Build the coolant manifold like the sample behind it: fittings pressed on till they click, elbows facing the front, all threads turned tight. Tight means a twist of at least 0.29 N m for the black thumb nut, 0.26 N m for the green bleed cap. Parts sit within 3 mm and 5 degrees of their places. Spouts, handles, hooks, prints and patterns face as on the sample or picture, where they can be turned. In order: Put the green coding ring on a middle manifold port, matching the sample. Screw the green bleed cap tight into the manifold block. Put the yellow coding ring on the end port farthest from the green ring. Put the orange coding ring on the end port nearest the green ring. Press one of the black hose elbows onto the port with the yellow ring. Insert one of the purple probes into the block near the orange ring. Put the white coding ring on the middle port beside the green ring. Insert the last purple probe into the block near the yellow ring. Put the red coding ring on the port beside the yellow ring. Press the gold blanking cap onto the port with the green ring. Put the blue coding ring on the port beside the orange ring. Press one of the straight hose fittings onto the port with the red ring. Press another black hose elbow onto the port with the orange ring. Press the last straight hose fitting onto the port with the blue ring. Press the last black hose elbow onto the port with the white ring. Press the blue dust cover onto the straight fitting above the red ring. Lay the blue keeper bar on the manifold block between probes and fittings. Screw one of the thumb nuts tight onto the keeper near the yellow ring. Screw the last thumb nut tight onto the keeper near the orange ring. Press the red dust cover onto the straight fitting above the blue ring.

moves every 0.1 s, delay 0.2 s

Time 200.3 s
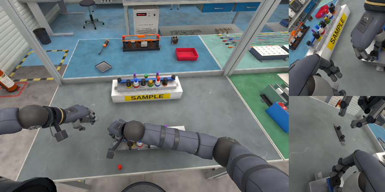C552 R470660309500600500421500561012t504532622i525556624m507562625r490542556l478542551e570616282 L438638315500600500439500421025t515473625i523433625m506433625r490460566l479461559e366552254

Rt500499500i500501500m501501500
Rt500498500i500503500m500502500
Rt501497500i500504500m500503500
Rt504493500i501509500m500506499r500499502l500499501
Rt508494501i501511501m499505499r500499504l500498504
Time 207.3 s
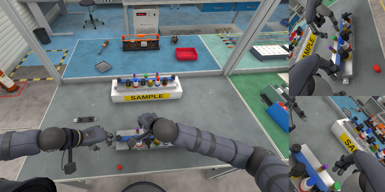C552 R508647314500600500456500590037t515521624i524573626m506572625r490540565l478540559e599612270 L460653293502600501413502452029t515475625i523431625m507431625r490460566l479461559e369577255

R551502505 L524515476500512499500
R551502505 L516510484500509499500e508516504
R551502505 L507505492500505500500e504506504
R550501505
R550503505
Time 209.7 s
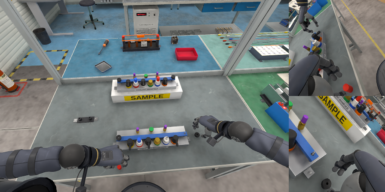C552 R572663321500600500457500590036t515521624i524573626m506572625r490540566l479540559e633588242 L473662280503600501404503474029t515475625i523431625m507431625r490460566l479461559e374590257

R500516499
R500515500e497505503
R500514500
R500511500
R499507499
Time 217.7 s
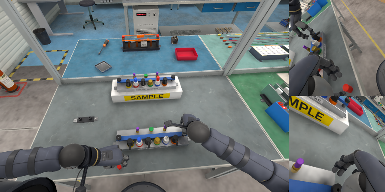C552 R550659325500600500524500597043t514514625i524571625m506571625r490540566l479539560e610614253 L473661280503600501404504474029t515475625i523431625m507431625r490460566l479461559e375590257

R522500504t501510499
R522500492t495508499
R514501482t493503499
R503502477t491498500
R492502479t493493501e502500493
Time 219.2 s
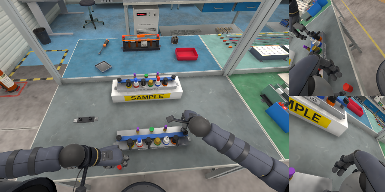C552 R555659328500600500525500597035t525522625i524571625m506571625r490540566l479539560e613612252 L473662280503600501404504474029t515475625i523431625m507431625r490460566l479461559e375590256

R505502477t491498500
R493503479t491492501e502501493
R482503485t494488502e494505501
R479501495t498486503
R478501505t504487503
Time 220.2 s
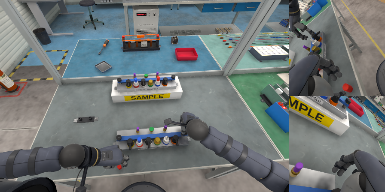C552 R551660326500600500524500597045t517511625i524571625m506571625r490540566l479539560e610614254 L473662280503600501404504474029t515475625i523431625m507431625r490460566l479461559e375590257

R521501492t496511499
R515501483t491506499
R505502478
R494503479t491493501
R483503484t494488502
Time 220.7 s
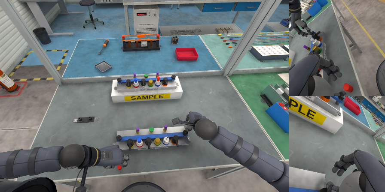C552 R558659323500600501525500597022t518534622i524571625m506571625r490540566l479539560e615611248 L473662280503600501404503474029t515475625i523431625m507431625r490460566l479461559e374590256

R481502490t497485503e493506504
Rt503485503e496503504
Rt509488503
Rt508493501
Rt504502500
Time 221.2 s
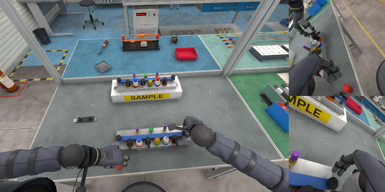C552 R553660319500600500524500597037t511519625i524571625m506571625r490540566l479539560e614612248 L473662280503600501404503474029t515475625i523431625m507431625r490460566l479461559e375589257

Rt501505499
hold
Rt500503500
R500500499t500502500
hold
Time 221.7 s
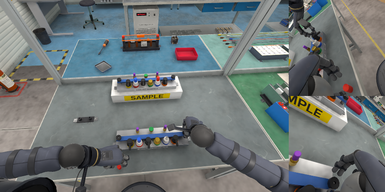C552 R553660319500600500524500597035t515521624i524571625m506571625r490540566l479539560e614613248 L473661280503600501404503474029t515475625i523431625m507431625r490460566l479461559e374589257

R501500500
hold
hold
R499499497t500506499i500497500m500498500r500500499l500500499
R499499495500497500500t501513498i499494499m500495499r500500497l500500497
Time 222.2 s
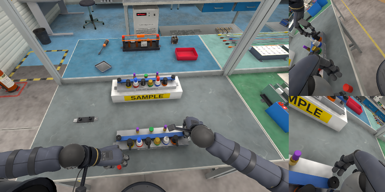C552 R553660319500600500524500597034t515522624i524571625m506571625r490540566l479539560e614612248 L473661280503600501404503474029t515475625i523431625m507431625r490460566l479461559e374590257

R499500496500480500500t501519495i499491498m500491497
R500500498500463500500t499497500i500502500m500501500r500500501l500500501
R501499500500455500500t499492501l500500502
R501499501500453500500t497491502i501505501m500505502
R500500501500456501500t499496501e520464511
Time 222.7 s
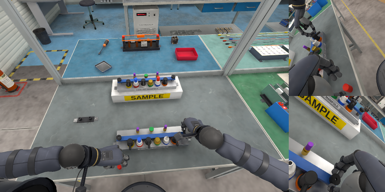C552 R552660317501600500478501598027t516527624i523568625m506568624r490540565l479539559e623602247 L473661280503600501404504474029t515475625i523431625m507431625r490460566l479461559e374590257

R500499500500459501500i501500500
R500499500500462501500t500502500i500499500
R500499501500464501500e504476522
R499500499500465501500
R499500497499463501500
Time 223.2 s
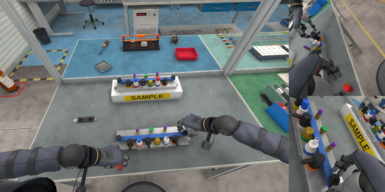C552 R553660317501600500421501561034t515523625i523573626m506570625r490540566l479539559e630589253 L473662280503600501404503474029t515475625i523431625m507431625r490460566l479461559e374590257

R498500495499461500500i501495499
R497500492499458500500i502493499
R497500490498454500500i503492499
R498500487497462500500i505491499
R499500484496479500500i506491499
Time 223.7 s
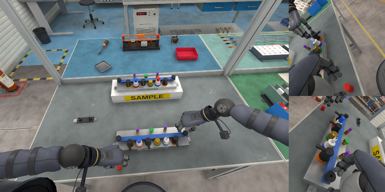C552 R553659320500600503401501487033t515524625i518574626m506570625r490540566l479539559e624586266 L473662279503600501404503474029t515475625i523431625m507431625r490460566l479461559e374589255

R502500493i503497500
Ri500502500
Ri499504501
hold
Ri500502500
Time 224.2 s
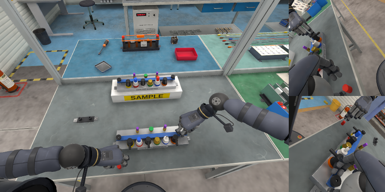C552 R553660317500600500405500469030t515524625i524568625m506570625r490540566l479539559e621587270 L473662280503600501404503474029t515475625i523431625m507431625r490460566l479461559e374590257

R498500501
R497500502
hold
R500500501
hold
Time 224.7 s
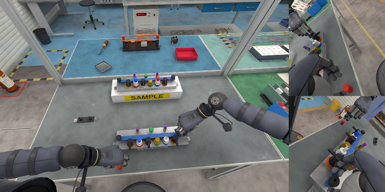C552 R552660318500600500405500469031t515524625i524570625m506570625r490540566l479539559e621587271 L473662280503600501404503474029t515475625i523431625m507431625r490460566l479461559e374590257

hold
Rt500507500i500495500m500495500
hold
Rt500506500i500495500m500495500
Rt500501499i500495500m500495500
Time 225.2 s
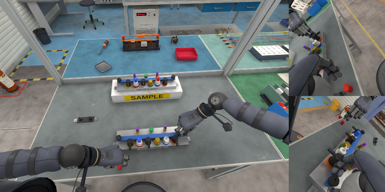C552 R552660318500600500405500469024t515528625i524566625m506567625r490540566l479539559e621587271 L473662280503600501404503474029t515475625i523431625m507431625r490460566l479461559e374590257

Ri500495500m500495500
Ri499500500m500495500
Rm500494500
Ri500498500m500499500
Rt501514496i499491498m500495497r500500499l500500499
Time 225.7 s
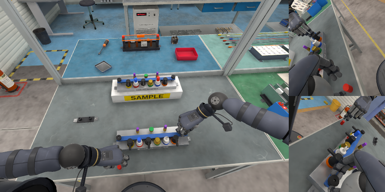C552 R552659318500600500405500469021t515527624i523564626m506560626r490540566l479539559e621587271 L473662280503600501404503474029t515475625i523431625m507431625r490460566l479461559e374590257

Rt503526491i498486495m499490494r500500497l500500497
Rl501500497
Rt503525492i498487496m499489495r500500497
R500500500500513500500i498486496r500500497l501501498
R500500500500535500500t503525491l500501498
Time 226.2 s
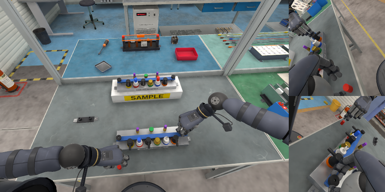C552 R552660318500600500405500469017t515529624i523562625m506559625r490540563l479539557e621587271 L473662280503600501404503474029t515475625i523431625m507431625r490460566l479461559e374590257

R500500500501543500500t504527490i498486495m500488495r500500497l500500498e519492474
R500500501501538500500t508530488i497486494m500486493r500500497l500500498
R500500501500532500500t512532487i497485494m499484492l500501498
R501500501500530500500i497486494m498483491r500501497l500501498
R501500501500530500500t515532487l500501498
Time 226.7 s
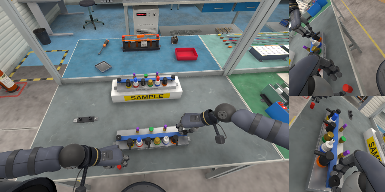C552 R552660318500600500406500533014t507530623i524559625m507560625r491540559l479540553e628585261 L473661280503600501404503474029t515475625i523431625m507431625r490460566l479461559e374590257

R501500501500530500500t516532487
R501500501500530500500t517533486m501484492r499501499l500501499
R501500501500530500500
R500499501500530499500
R500499500500530499500t518533486m498483491r500502499
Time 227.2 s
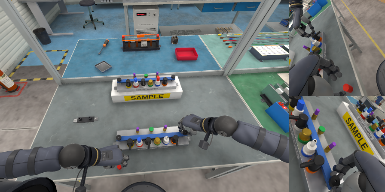C552 R552660318500600500437500577014t507531623i524558625m507560625r490542556l478542551e629590253 L473661280503600501404503474029t515475625i523431625m507431625r490460566l479461559e374589257

R500500500501530500500
R500499500501530500500t521533486m497481491
R500499500500524500500
R500499500500512500500t524532485i496486494m500482491
Rt525532485i496485494m504487493
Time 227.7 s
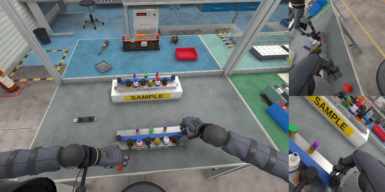C552 R552660318500600500483500599010t504533622i525558624m502558624r490543556l478542551e624601249 L473661280503600501404503474029t515475625i523431625m507431625r490460566l479461559e374589257

hold
hold
R499499500500514500500i495483493m500484492
R498499500499527500500
R498499500499531500500i495482492m498483491e477523507
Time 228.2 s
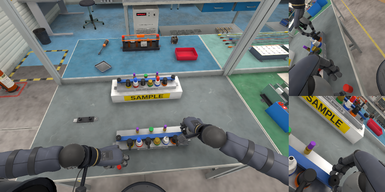C552 R552660318500600500493500600012t506533623i525559625m507559625r490543556l478542551e622603249 L473661280503600501404503474029t515475625i523431625m507431625r490460566l479461559e374589257

R498499500500529499500
R499499500500519499500
Rt516530488i496486494m500483492
R500499499
Rt517530489i495486495m501482492
